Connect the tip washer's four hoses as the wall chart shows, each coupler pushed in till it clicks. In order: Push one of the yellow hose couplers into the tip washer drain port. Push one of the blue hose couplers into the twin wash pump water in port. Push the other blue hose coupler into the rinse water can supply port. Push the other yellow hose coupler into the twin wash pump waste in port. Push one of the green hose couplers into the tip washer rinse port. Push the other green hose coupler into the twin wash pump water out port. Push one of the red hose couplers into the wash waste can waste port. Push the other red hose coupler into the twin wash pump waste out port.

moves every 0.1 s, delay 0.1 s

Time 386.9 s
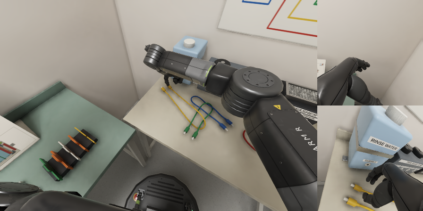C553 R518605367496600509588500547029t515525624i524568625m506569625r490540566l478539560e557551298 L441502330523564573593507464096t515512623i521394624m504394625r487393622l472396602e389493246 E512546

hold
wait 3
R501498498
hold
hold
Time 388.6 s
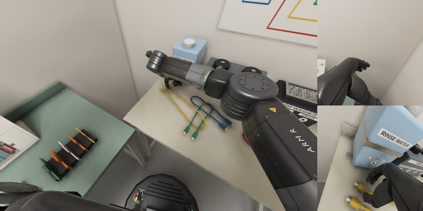C553 R518613369495600507585501553029t515525624i524568625m506569625r490540566l478539560e557555297 L441502330523564573593507464096t515512623i521394624m504394625r487393622l472396602e389493246 E512546

R500509500
R500505500
hold
hold
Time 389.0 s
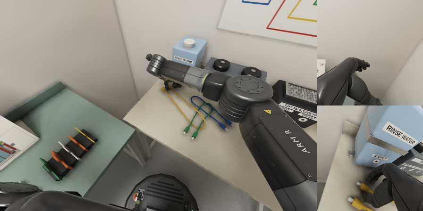C553 R518615370495600507585500553028t515525624i524568625m506568624r490540566l478539560e555556297 L441502331523564573593507464096t515512623i521394624m504394625r487393622l472396602e389493247 E512546

Rm500501501
hold
Rt500504500i500497500m500498501
Rt500505500i500495500m500497501
hold
Rt500505500i500495500m500496501
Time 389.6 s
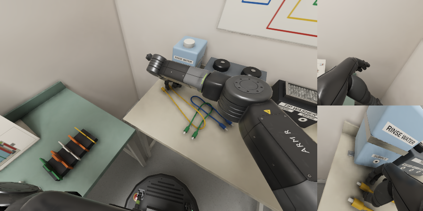C553 R518615370496600507585500553022t515529624i524564625m506566625r490540566l478539560e555556297 L441502331523564573593507464096t515512623i521394624m504394625r487393622l472396602e389493247 E512546

Rt500504500i500495500m500496501
Rt500504500i500495500m500496501
Rt500505500i500495500m500496500
Rt500500499i500500499m500496501
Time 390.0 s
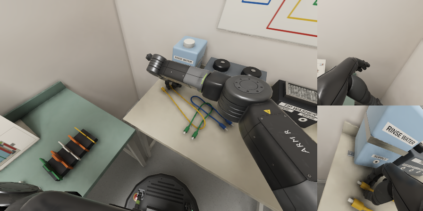C553 R518615370496600507585500553014t515532625i524560626m506562625r490540566l478539560e555556297 L441502331523564573593507464096t515512623i521394624m504394625r487393622l472396602e389493247 E512546

Rt500499500m500496501
Rm500496501
Ri500501500m500496500
Ri500502501m500496501
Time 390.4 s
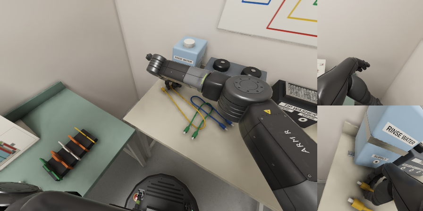C553 R518615370496600507585500553013t515531625i524561625m506557625r490540566l478539560e555556297 L441502331523564573593507464096t515512623i521394624m504394625r487393622l472396602e389493247 E512546

Rm500496501
Rt501509497i499498499m500498499r500500499l501500499
Rt502521493i499492497m499495496r500500497l501500498
Rt503530488i498486495m499489493l501500497
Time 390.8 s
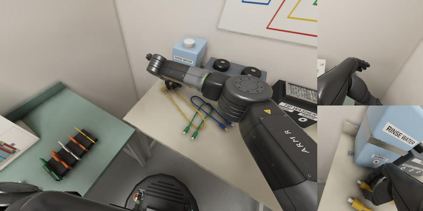C553 R518615370496600507585500553010t515534624i523561625m506555624r490540565l479539559e555556297 L441502331523564573593507464096t515512623i521394624m504394625r487393622l472396602e389493247 E512546

Rt503528489r500500497
Rr500500497l501500497
Rr500500497
Rr500500497l500500498
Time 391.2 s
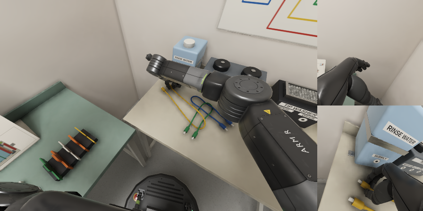C553 R518615370495600507585500553008t515535624i524561625m506556624r490540561l479540555e555556297 L441502331523564573593507464096t515512623i521394624m504394625r487393622l472396602e389493247 E512546

Rr500500497l500500498
hold
R501494498r500501497l500501498
R500483497
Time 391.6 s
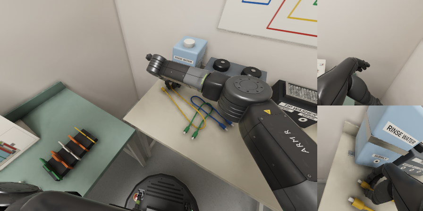C553 R518615369495600507585500553008t515535624i524561625m506556624r490540559l479540553e556556297 L441502331523564573593507464096t515512623i521394624m504394625r487393622l472396602e389493247 E512546

R498468494
R495457489t503527488m499487494r500501499l500501499
R490451481
R486452475
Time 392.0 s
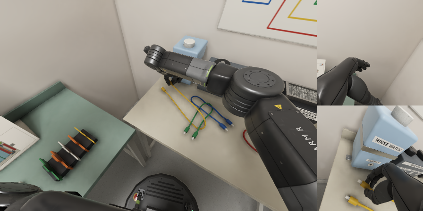C553 R516600366495600507585500553008t515535624i524561625m506556625r490541557l478541552e558548298 L441502330523564573593507464096t515512623i521394624m504394625r487393622l472396602e389493246 E512546

R485457473r499501499l500501499
R487462476
R490471482e498479498
R493480487
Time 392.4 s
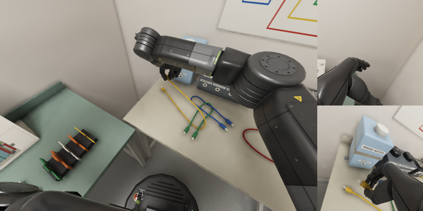C553 R511586357495600507585500553008t515536624i524561625m507556625r490542556l478542551e559540297 L441502330523564573593507464096t515512623i521394624m504394625r487393622l472396602e389493247 E512546

R496488492
R499494495
hold
hold
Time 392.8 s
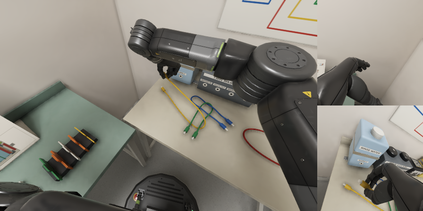C553 R510583355495600507585500553008t515536624i524561625m507556625r490542556l478542551e558537297 L441502330523564573593507464096t515512623i521394624m504394625r487393622l472396602e389493246 E512546

hold
B500498499
B498491493
B496480484
B493467473
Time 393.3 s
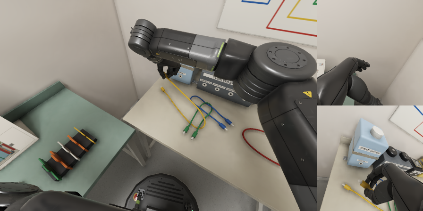C553 R510583355496600507585500553008t515536624i524561625m507556625r490542556l478542551e562537295 L441502330524564573593507464096t515512623i521394624m504394625r487393622l472396602e393492246 E512546

B490455464
B488446457
B486439452
B485436449
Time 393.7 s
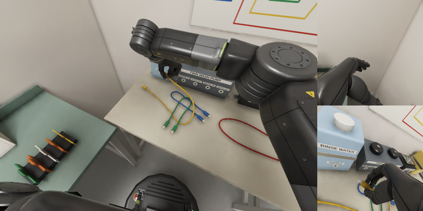C553 R511583355495600507585501553008t515536624i524561625m507556625r490542556l478542551e565537294 L442501330523564573593508464096t515512623i521394624m504394625r487393622l472396602e395492247 E512546

B485437449
B486439450
B487444454
B489451460
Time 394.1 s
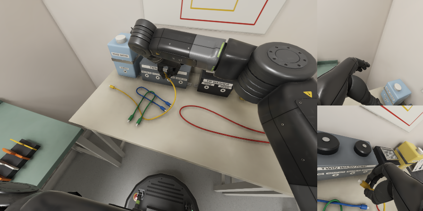C553 R509583355495600507585501553008t516536624i524561625m507556625r490542556l478542551e562537295 L441502330523564573593508464096t515512623i521394624m504394625r487393622l472396602e392493247 E512546

B492462469
B494473478
B497486489
hold
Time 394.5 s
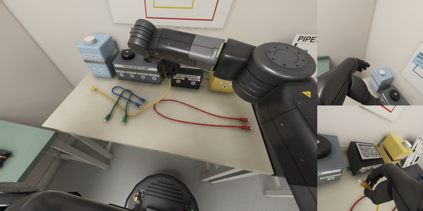C553 R509583355495600507585501553008t516535624i524561625m506556625r490542556l478542551e557537297 L441501330523564573593508464096t515512623i521394624m504394625r487393622l472396602e388493247 E511546

hold
hold
hold
hold
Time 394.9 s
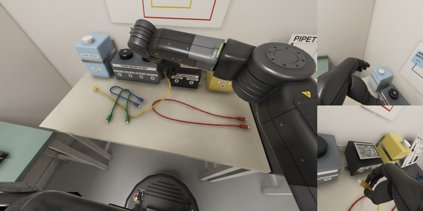C553 R510583355495600507585500553008t516535624i524561625m507556625r490542556l478542551e559537297 L441502330523564573593507464096t515512623i521394624m504394625r487393622l472396602e390493246 E512546

hold
hold
hold
hold
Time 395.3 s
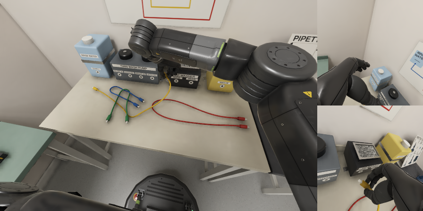C553 R510583355495600507585501553008t516535624i524561625m507556625r490542556l478542551e558537297 L441502330523564573593507464096t515512623i521394624m504394625r487393622l472396602e389493247 E512546

hold
hold
hold
hold
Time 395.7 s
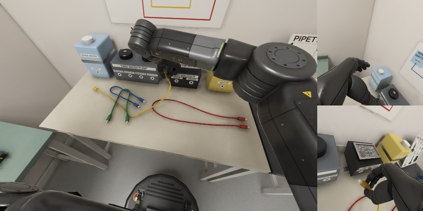C553 R510583355495600507585500553008t516535624i524561625m506556625r490542556l478542551e558537297 L441502330523564573593507464096t515512623i521394624m504394625r487393622l472396602e390493246 E512546

hold
R506502495501504503500e507499500
R513506491502509506500e517497499
R523511486502514510500e530498498
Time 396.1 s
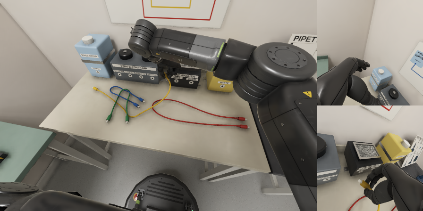C553 R511584354493599508586502550008t516535624i524561625m507556625r490542556l478542551e562537297 L441502330523564573593507464096t515512623i521394624m504394625r487393622l472396602e390493246 E512546

R528515482502518514500e538497496
R531518480501520516500e542497494
R533519478499521517500e544501492
R533519478497521518500
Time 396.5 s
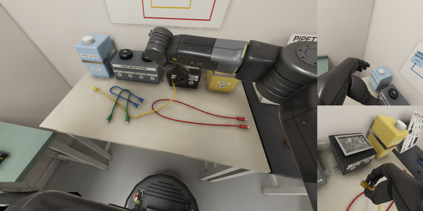C553 R520590348478597514594517529008t516535624i524561625m507556625r490542556l478542551e577536295 L441502330523564573593507464096t515512623i521394624m504394625r487393622l472396602e389493247 E512546

R533519479495521519500
R533519480494520519500
R533519483492520518500
R532519494490519518500
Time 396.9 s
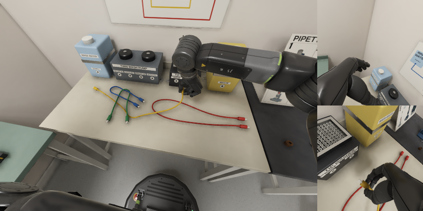C553 R532598341459590516591541501008t516535624i524561625m506556625r490542556l478542551e595544289 L441502330523564573593507464096t515512623i521394624m504394625r487393622l472396602e389493247 E512546

R529517508490516517500
R522514525493511513500
R515509535496505507500
R508506535
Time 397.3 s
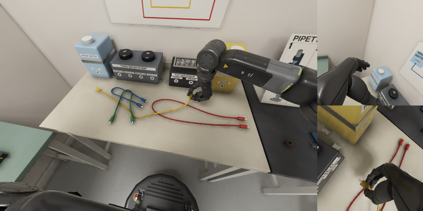C553 R541604346445582516579557479008t516535624i524561625m507556625r490542556l478542551e599550287 L441502330523564573593507464096t515512623i521394624m504394625r487393622l472396602e389493247 E512546

R505503526
R503501514
R502499505
hold
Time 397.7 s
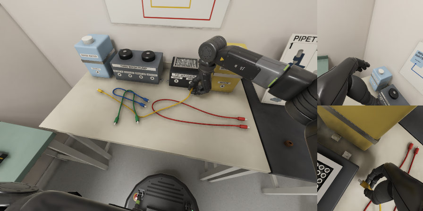C553 R543605355444582515579558478008t516535624i524561625m507556625r490542556l478542551e595551289 L441502330523564573593507464096t515512623i521394624m504394625r487393622l472396602e389493246 E512546

hold
hold
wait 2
R501499503503496499500
R501499506505491498500
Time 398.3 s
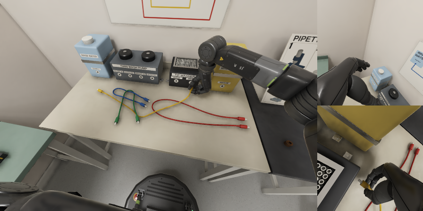C553 R543605355445582515579558478008t516535624i524561625m507556625r490542556l478542551e595551289 L441502330523564573593507464096t515512623i521394624m504394625r487393622l472396602e389493246 E512546

R501499509505490498500
R502499509504492499500
R502499508
R502499507
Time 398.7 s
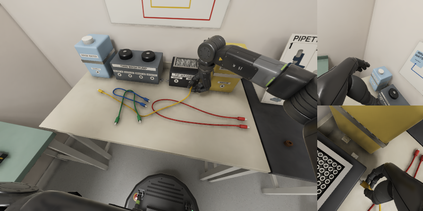C553 R543606359444582514582557491008t516535624i524561625m507556625r490542556l478542551e594551290 L441502330523564573593507464096t515512623i521394624m504394625r487393622l472396602e389493246 E512546

R502499507
R502499506
R503499505501500500500
R502498506
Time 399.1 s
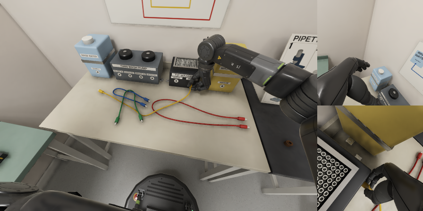C553 R543606361444582514582557491008t515535624i524561625m506556625r490542556l478542551e592551291 L441502330523564573593507464096t515512623i521394624m504394625r487393622l472396602e389493247 E512546

hold
hold
R502498503
hold
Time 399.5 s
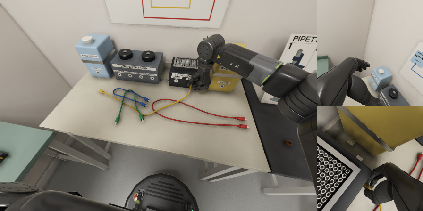C553 R543606362444582514582557492008t515535624i524561625m506556625r490542556l478542551e591551291 L441502330523564573593507464096t515512623i521394624m504394625r487393622l472396602e389493247 E512546

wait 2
R502498504
R503497505
R503496505
R503496506
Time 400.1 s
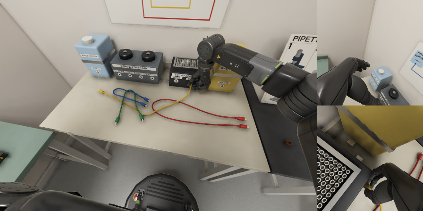C553 R544605362444582513582557492008t515535624i524561625m506556625r490542556l478542551e591551291 L441502330523564573593507464096t515512623i521394624m504394625r487393622l472396602e389493247 E512546

hold
hold
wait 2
R502497501
R501497497
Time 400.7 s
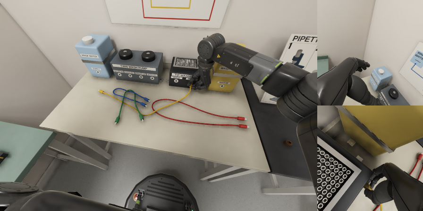C553 R544605363444582513582557492008t515536624i523561625m506556625r490542556l478542551e591550292 L441502330523564573593507464096t515512623i521394624m504394625r487393622l472396602e389493247 E512546

R500498492500503500500
R499498486498505501500
R498499482496507501500
R499499482496508501500
